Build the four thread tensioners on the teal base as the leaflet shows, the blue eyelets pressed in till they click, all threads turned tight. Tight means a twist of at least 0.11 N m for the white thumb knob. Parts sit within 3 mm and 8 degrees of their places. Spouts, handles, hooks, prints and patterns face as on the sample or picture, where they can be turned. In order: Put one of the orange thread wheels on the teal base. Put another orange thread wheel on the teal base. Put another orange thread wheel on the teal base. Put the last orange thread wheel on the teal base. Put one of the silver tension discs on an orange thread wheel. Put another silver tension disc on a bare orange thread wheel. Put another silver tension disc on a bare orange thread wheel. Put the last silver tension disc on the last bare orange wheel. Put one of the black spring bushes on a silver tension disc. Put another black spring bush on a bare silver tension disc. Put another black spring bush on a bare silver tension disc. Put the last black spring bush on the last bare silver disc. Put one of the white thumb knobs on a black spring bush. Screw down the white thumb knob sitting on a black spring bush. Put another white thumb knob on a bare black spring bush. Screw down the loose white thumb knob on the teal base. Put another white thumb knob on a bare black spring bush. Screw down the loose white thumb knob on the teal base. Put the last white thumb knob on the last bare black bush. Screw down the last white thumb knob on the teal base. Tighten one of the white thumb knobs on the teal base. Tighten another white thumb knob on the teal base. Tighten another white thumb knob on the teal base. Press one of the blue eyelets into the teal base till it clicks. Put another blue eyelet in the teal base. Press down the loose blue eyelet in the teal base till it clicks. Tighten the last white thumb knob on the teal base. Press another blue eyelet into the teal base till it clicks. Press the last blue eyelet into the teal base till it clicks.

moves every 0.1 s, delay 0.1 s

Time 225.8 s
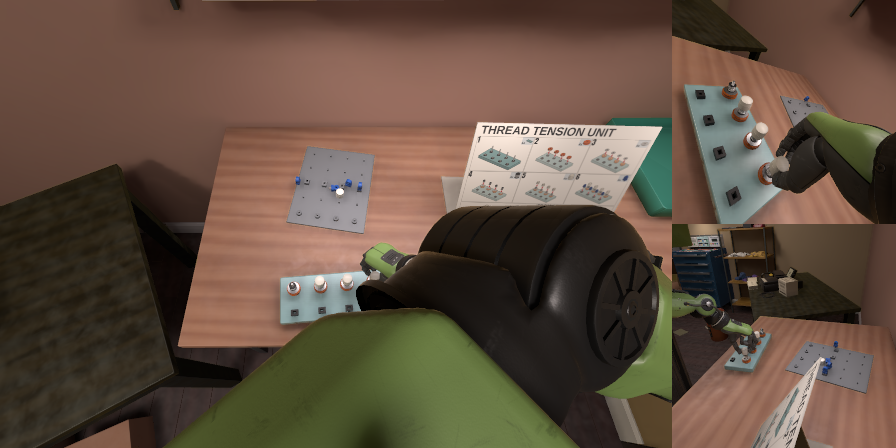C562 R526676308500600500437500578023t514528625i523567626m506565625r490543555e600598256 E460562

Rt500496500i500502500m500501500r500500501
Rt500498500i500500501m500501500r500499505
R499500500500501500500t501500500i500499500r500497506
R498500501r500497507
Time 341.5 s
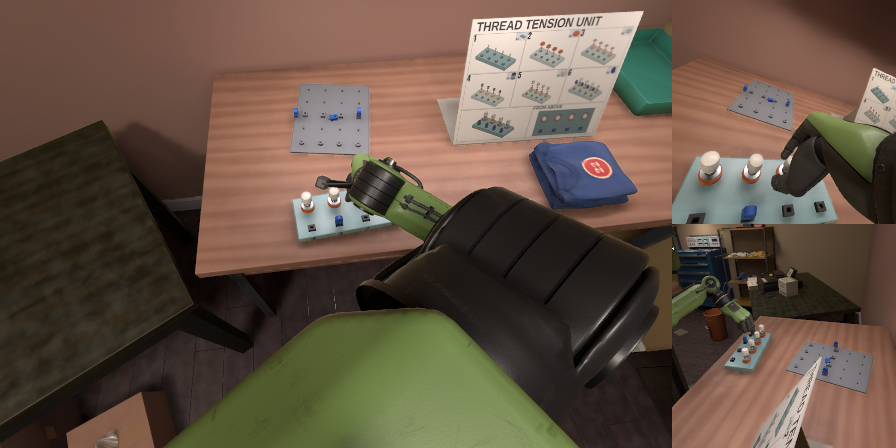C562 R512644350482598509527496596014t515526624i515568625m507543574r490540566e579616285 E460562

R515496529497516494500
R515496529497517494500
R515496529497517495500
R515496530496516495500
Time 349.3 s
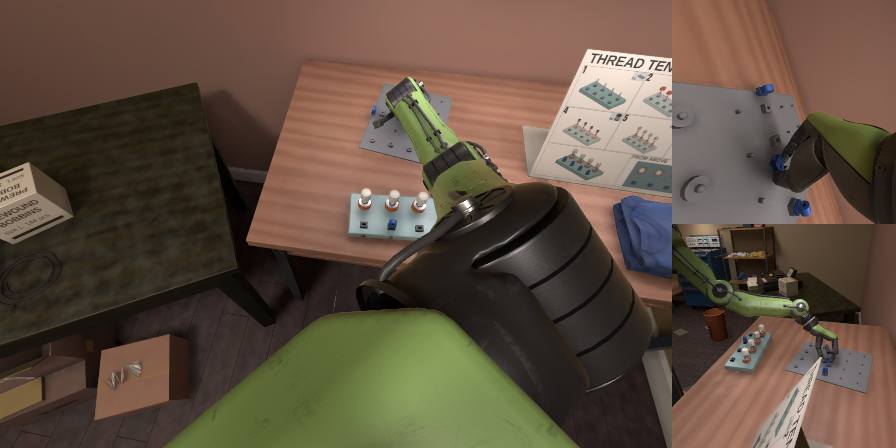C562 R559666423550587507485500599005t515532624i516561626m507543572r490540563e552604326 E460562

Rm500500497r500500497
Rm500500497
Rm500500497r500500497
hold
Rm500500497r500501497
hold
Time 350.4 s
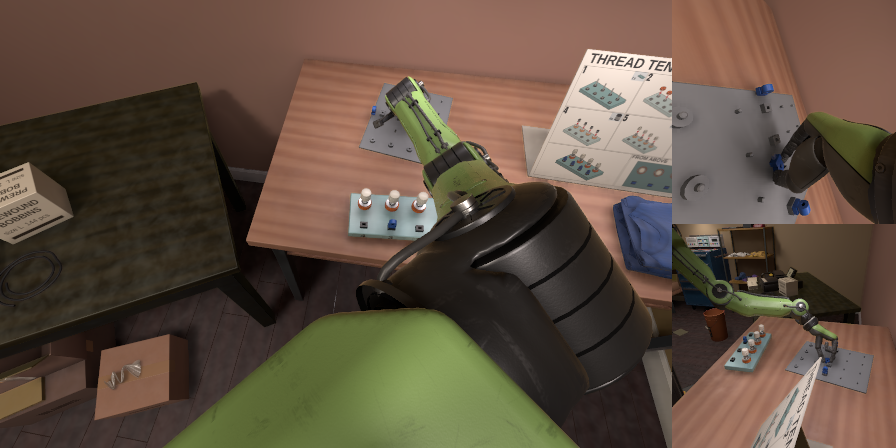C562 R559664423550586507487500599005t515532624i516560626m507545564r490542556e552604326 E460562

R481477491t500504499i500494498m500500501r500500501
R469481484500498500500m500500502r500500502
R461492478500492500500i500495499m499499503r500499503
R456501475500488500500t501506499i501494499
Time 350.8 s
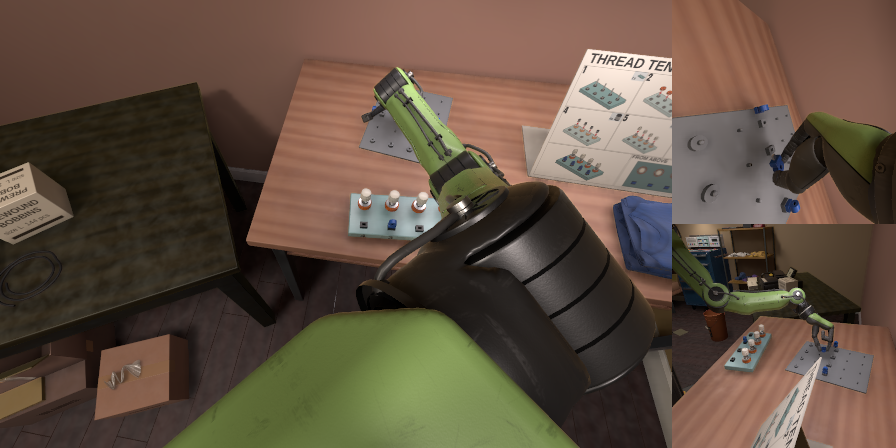C562 R547657417549586509483500598006t515531624i515560626m507544565r490542558e555608321 E460562

R455504475500485500500t501507498i501493498
R455504475500484500500i501492497m500501500
R455504475500484500500t500508498i501491497m500501499r500501499
R454504475499484500500t500509498m500501498r500501498
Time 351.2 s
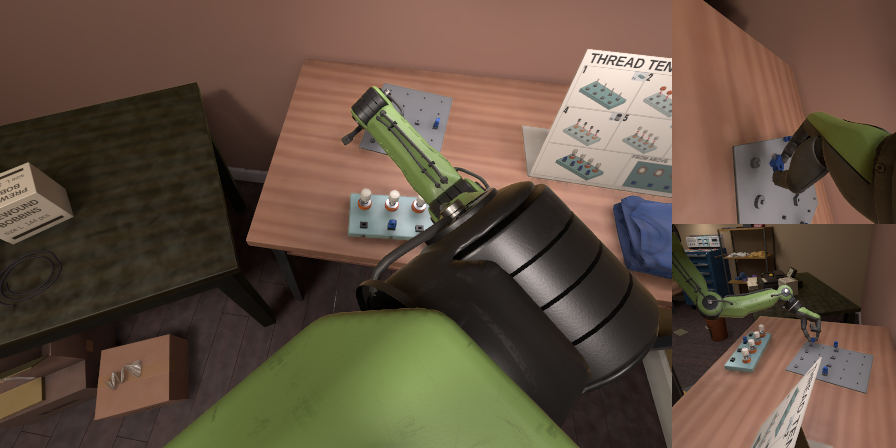C562 R527658406546586520460500592005t515532624i516560625m506544566r490542559e555615313 E460562

R454504475499484500500t500508498i501492498
R454504475500484500500t501505499i501495499
R455504475500484501500m500499501r500499501
R455504475500484501500m500499502r500499502
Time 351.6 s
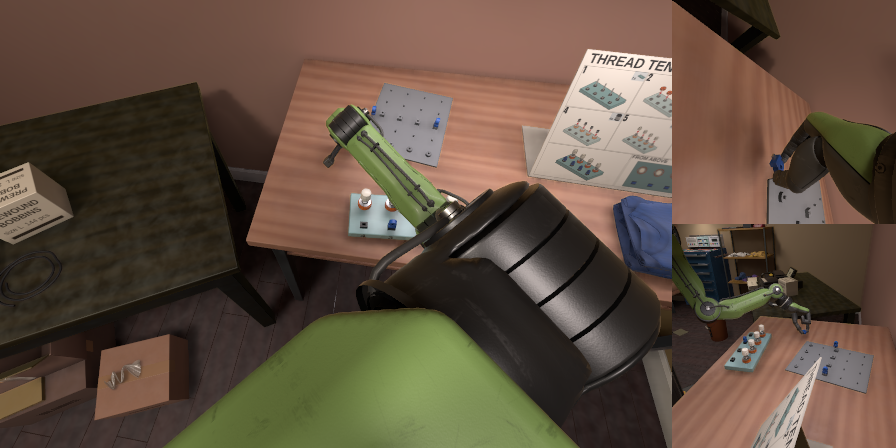C562 R510660397541586529441500581006t515532624i516560626m506545565r490542557e551620308 E460562

R454504475500484500500t500505499m500499503
R458504476500486500500
R464505479500488500500
R474507485500491500500
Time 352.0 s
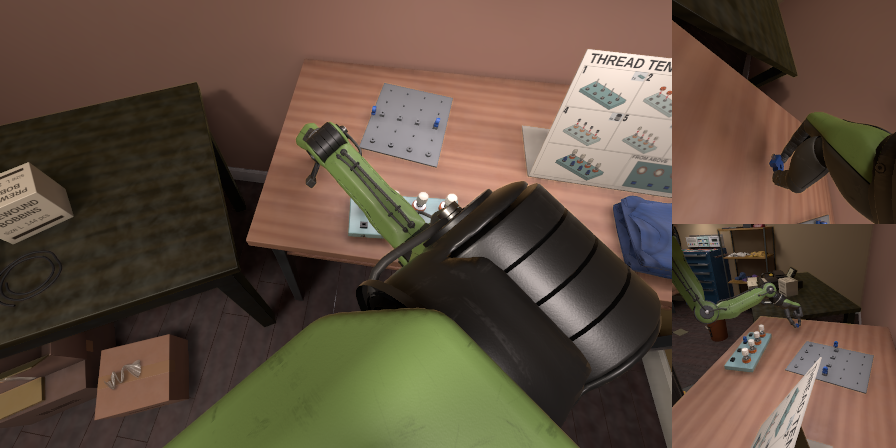C562 R490661387533586538424500564005t515532624i516560626m506543568r490541559e540626299 E460562

R484508491500495500500
R492509496500497500500
R497510498
R499510499
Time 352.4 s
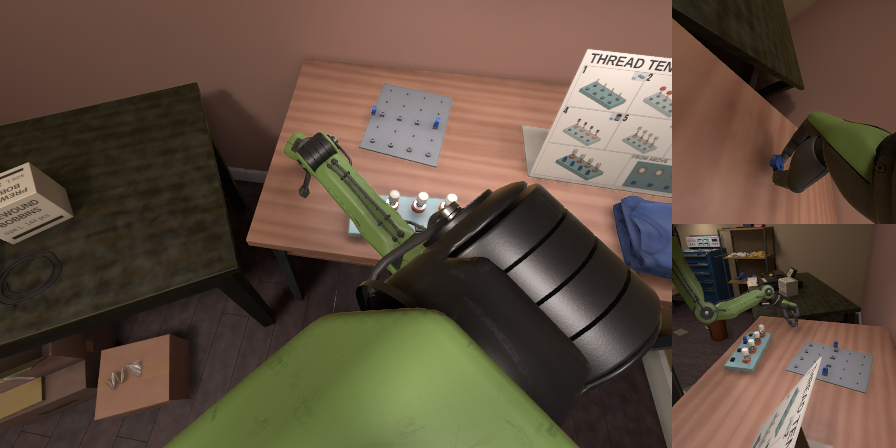C562 R485665385530586540420500560005t515532624i516560626m506544568r490541559e537628297 E460562

R500508499500500501500
R500505500500500500500
R500502500
hold
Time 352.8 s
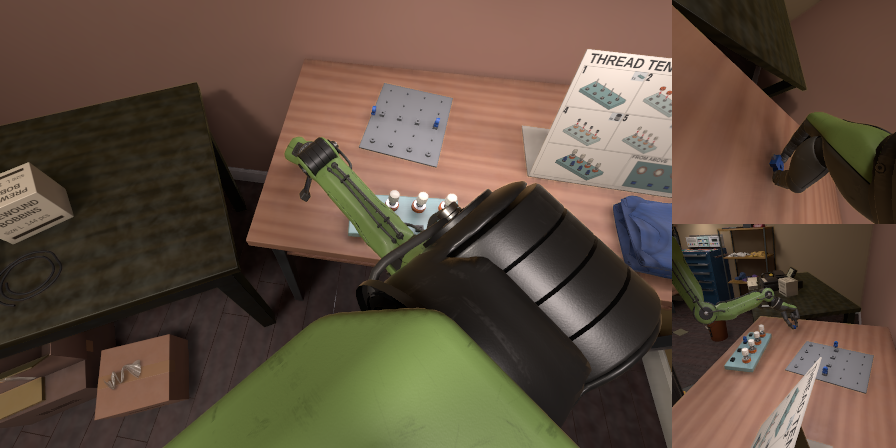C562 R485667385530587540420500559005t515531624i516560626m506544568r490541559e537628296 E460562

Rt501507498i501494498r500500501
Rt501508498i501493498m500501499r500501500
R500501500498503501500t501509498i501492498m500501498r500501499
R500501501495508504500t501509497i501491497m500500497r500501498
R501501502493512506500m500500497r500501498
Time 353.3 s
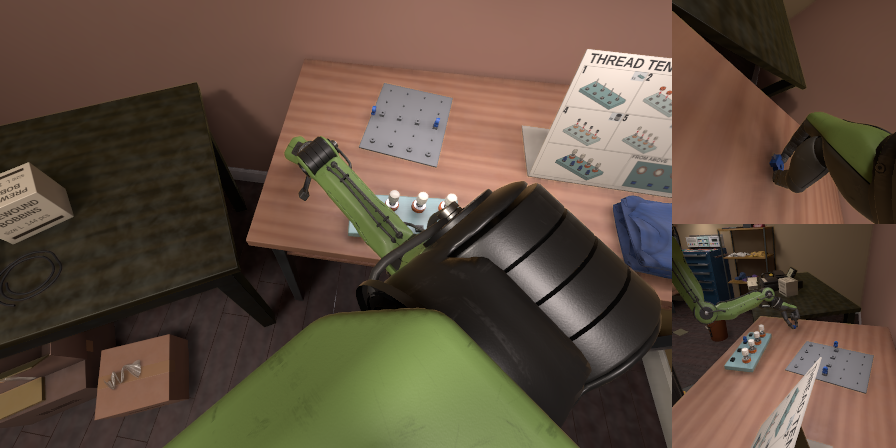C562 R485667384529589536423500564005t515532624i515560626m506544566r490543559e536628297 E460562

R501501503492514507500t501509498r500500498
R501501503492515507500m500501498r500500498
R502501502493514507500
R502501502494514507500
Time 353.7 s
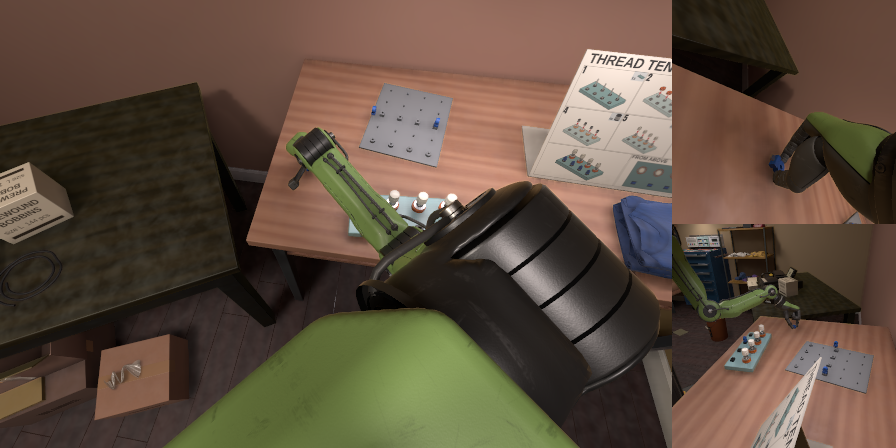C562 R485667385525595521438500578006t515532624i516560625m506545563r490543556e534626300 E460562

R502501502494515507500
R502501502494515508500
R502501502495515508500
R503501501496515508500
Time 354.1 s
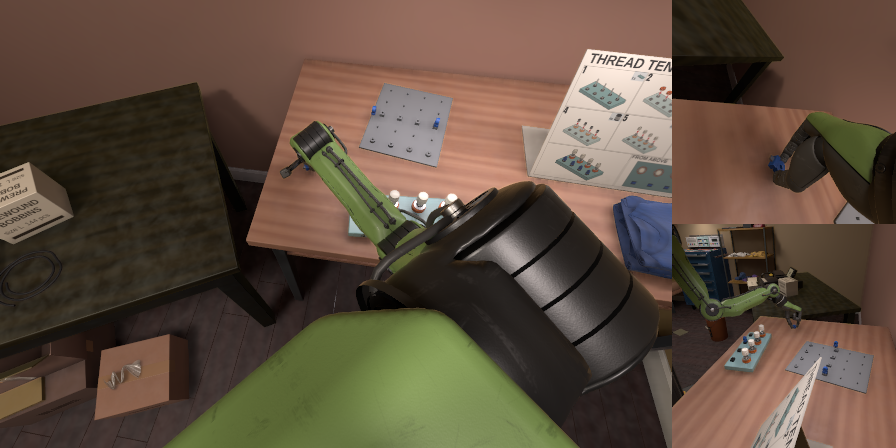C562 R485667385517598508456500590006t515532624i516560625m506545563r490543556e534625302 E460562

R503501501496514508500
R502501501497514508500
R502501501497515509500
R503501500498515509500
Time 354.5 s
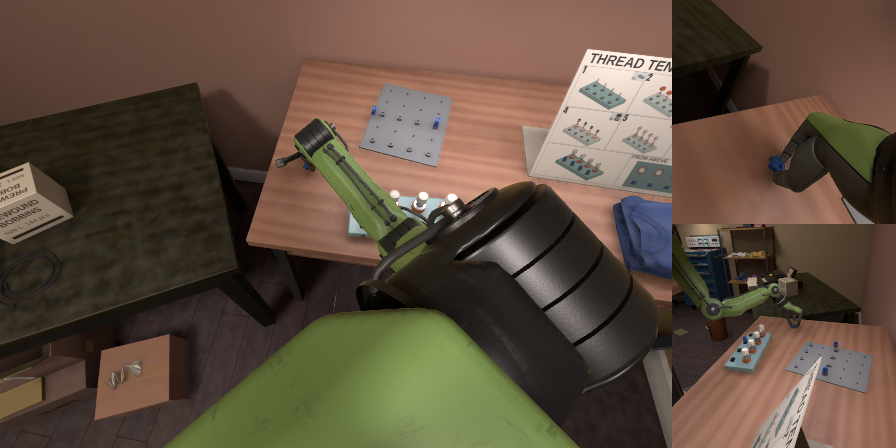C562 R485667385506600501477500597006t515532624i516560625m506545563r490543556e534625303 E460562

R503501500498514509500
R503501500498514510500
R502501500499514510500
R502501500500514510500
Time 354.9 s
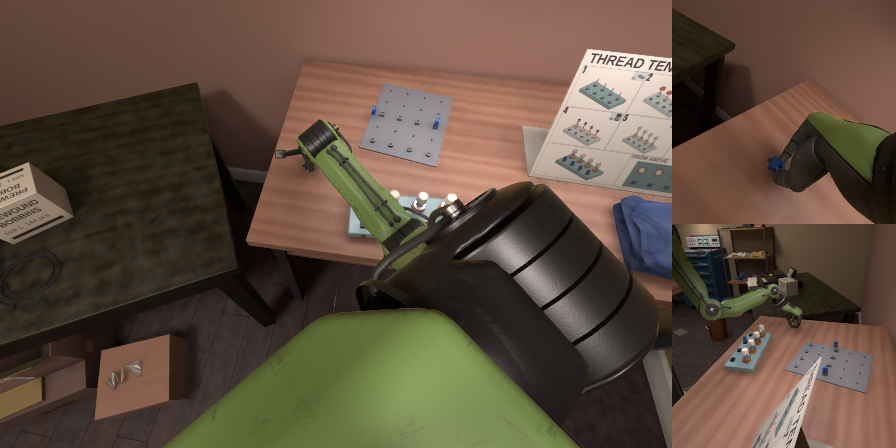C562 R486667385491600500497500600005t514532624i516560625m506545563r490543556e537625302 E460562

R503501500500513511500
R503502499501513511500
R502502499501512512500
R502502499502511513500t503509497i501492498
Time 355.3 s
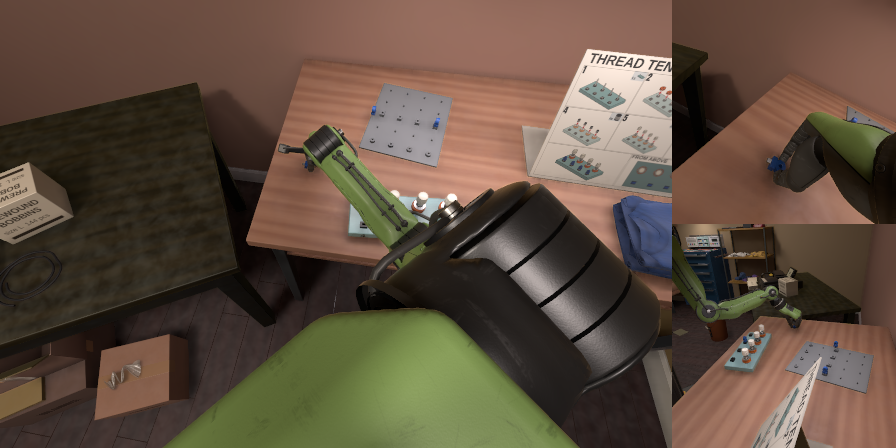C562 R486667385475597504517500599005t514532624i516560625m506545563r490543556e540626300 E460562

R502502499503510513500
R503503499503509514500
R503503499504508515500
R502502499503505512500
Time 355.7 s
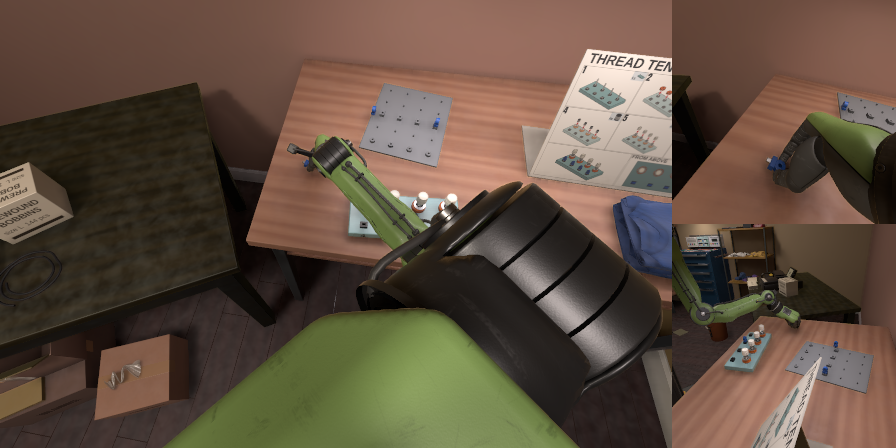C562 R486667385457589514530500595005t516533624i515561626m506545563r490543556e546627296 E460562

hold
R500501501500501501500
hold
hold
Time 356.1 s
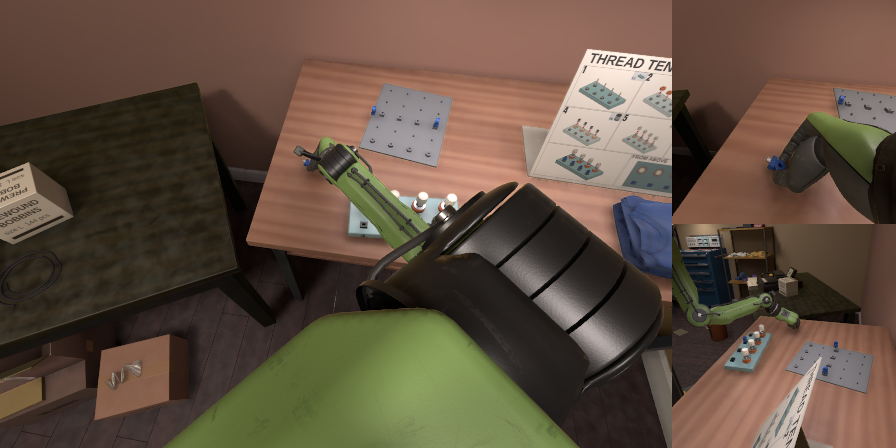C562 R486667385453587516533500595005t516533624i515561626m506545563r490543556e548627295 E460562

Rt501504499i501495499
Rt499500500i500499500
Rt500499500i500502500
Rt500498500i499503500
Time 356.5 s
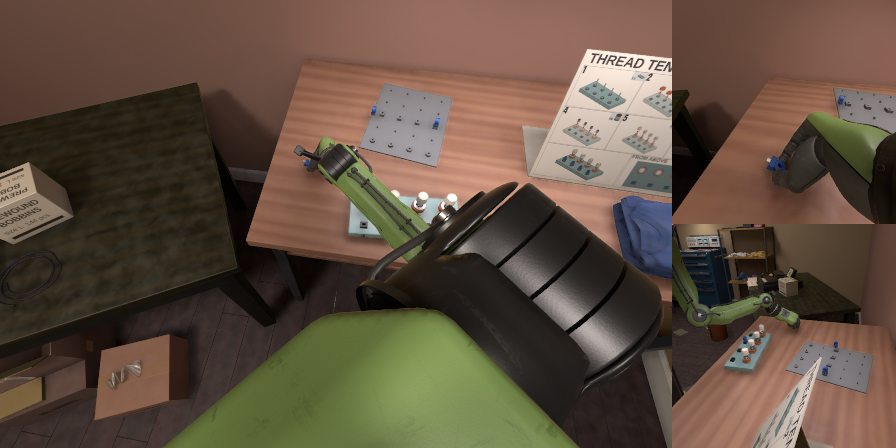C562 R486667385453587516533500595007t515531624i516561626m506545563r490543556e548627295 E460562

Rt500497500i499505500
Rt500493500i499510500m500500502r500499502
Rt500492500i500510500m500501504r500499505
Rt500492500i500509500m500499504r500499505
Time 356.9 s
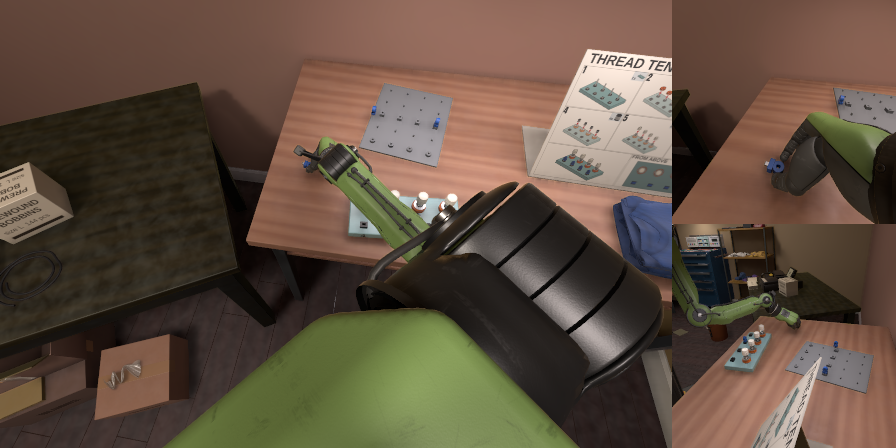C562 R486667385453587516532500595016t516525624i515568625m506545565r490542558e548627295 E460562

Rt500497500m500498507r500499506
Rt499498500m500498507r500499505
Rt499503500i500499500m500500506r500499504
Rt500508499i501493499m500500501r500499500
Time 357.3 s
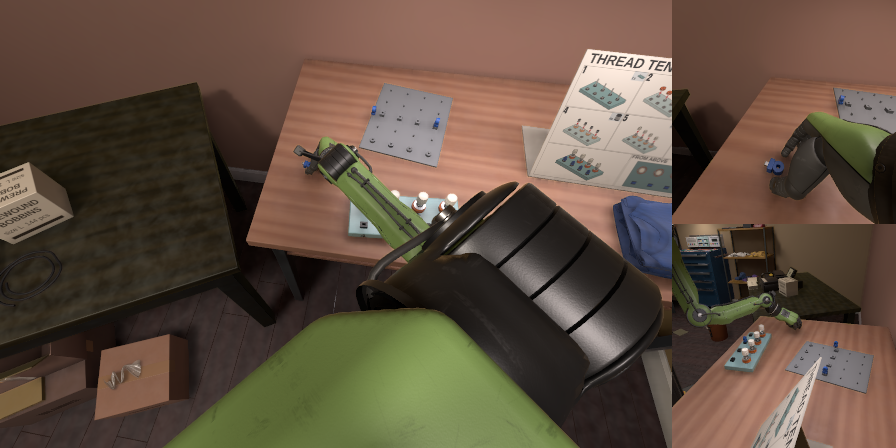C562 R486667385453587516532500595021t516522624i515572625m506543572r490541564e548627295 E460562

Rt500507499m500500497r500500497
Rt500506499i500495499
Rt500504499i500497499m500500497r500500497
Rt499495501i499504501m500500502r500500504
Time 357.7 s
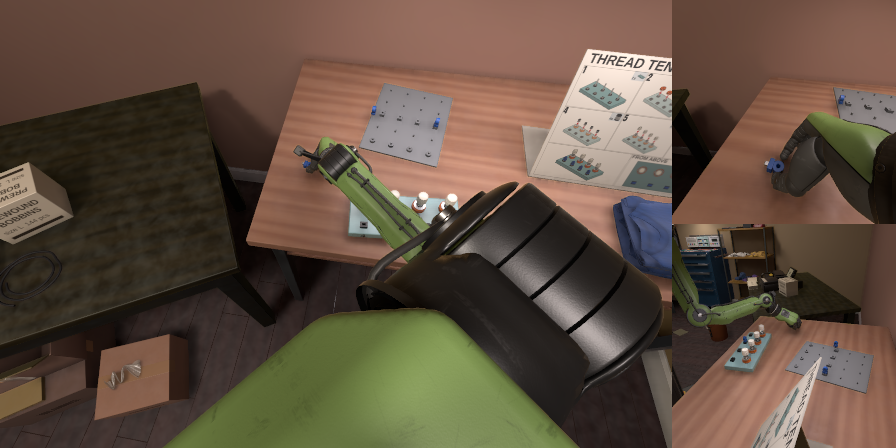C562 R486668385453587516532500595009t516530623i516565624m507543570r490540562e548627295 E460562

Rm500500505
hold
hold
R500494500t499497501
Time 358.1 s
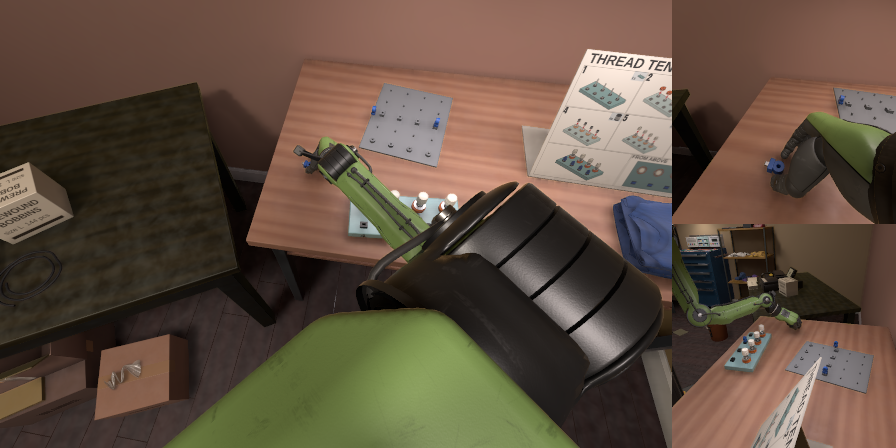C562 R486667385453587516532500595016t516525624i515569625m507543574r490540566e547627295 E460562

R500486500500501499500i499501500
R502476500499502496500t499500500
R503469501497501491500t500502500
R504472502496499487500i500499500
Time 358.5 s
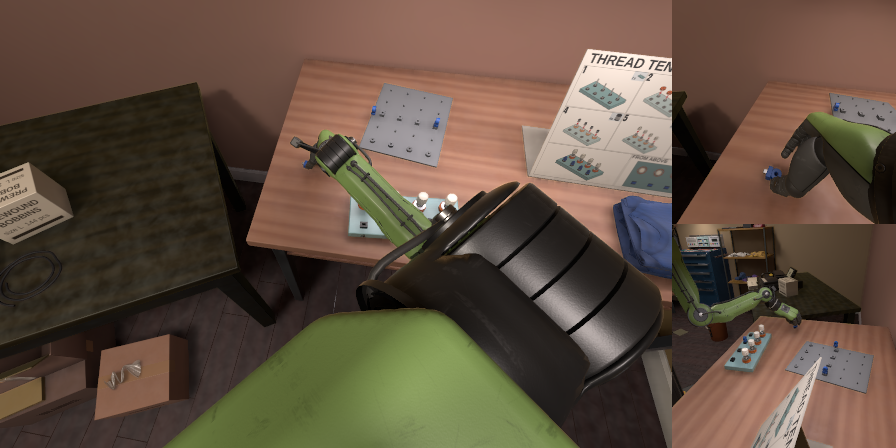C562 R487658385459590515534500594018t515523625i515570625m507543575r490540566e547626298 E460562

R505479502495496485500
R505485502495494485500
R505486502496492486500
R505488502496491486500
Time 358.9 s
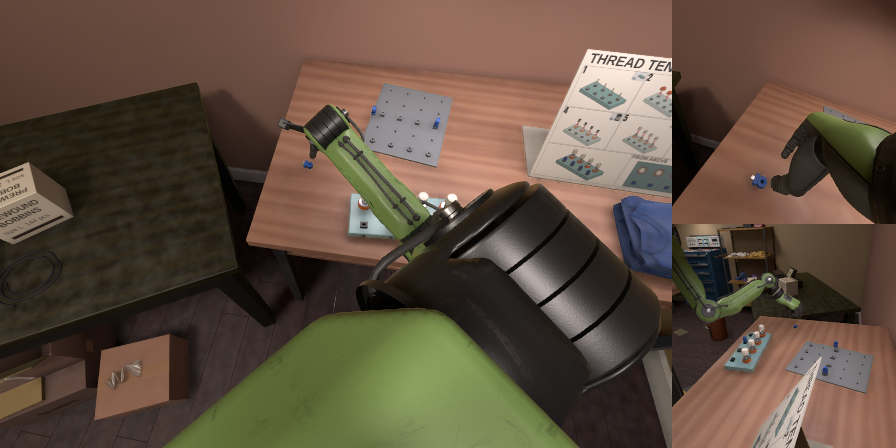C562 R491651385479598506526500597017t515525625i515569625m507543575r490540566e543623305 E460562

R504489502497489487500
R504490502498488487500
R504491502499488488500
R504491501499488489500
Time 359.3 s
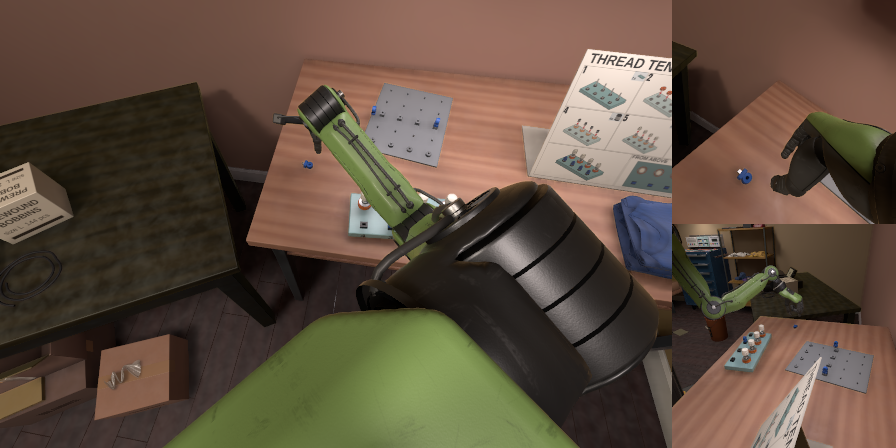C562 R493647386495600500511500599017t515525625i515569625m507543575r490540566e541622308 E460562

R504492501500488489500
R503493500500488491500
R502495500500490493500
R501496500500493495500
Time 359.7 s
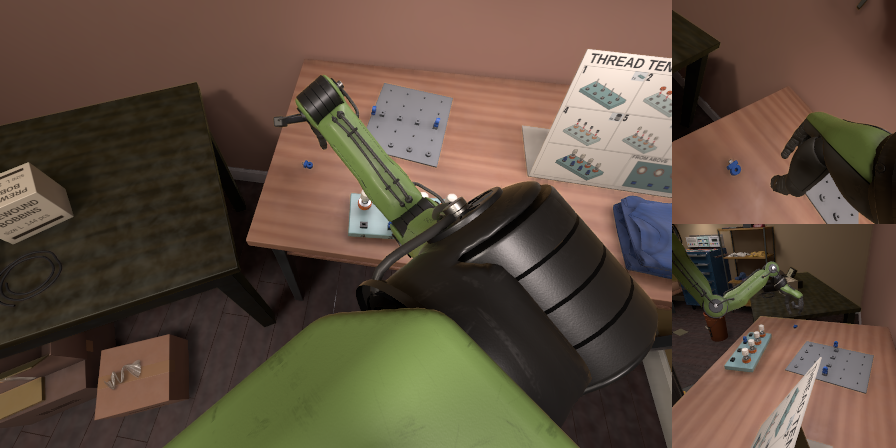C562 R495643386511599501492500600017t515525625i515569625m507543575r490540566e540620310 E460562

R501497500500496497500
hold
hold
hold
B500500505
